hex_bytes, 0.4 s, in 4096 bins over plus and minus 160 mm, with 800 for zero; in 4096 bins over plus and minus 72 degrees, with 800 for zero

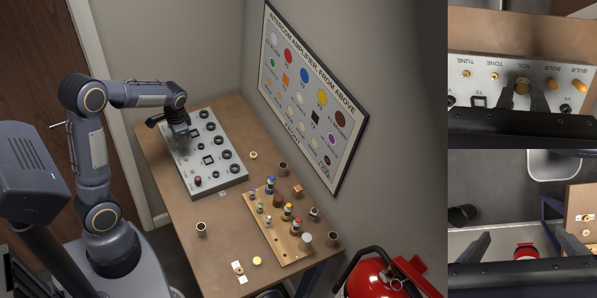R 87 1002 215, 0 100 1, -41 0 91, 110. L -155 1135 893, 0 100 0, -41 0 91, 26. Camera 1224, 0 80 60, 100 0 0

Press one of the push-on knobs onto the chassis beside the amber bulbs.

8008008008008008000007FB7FD88B800800800FD4
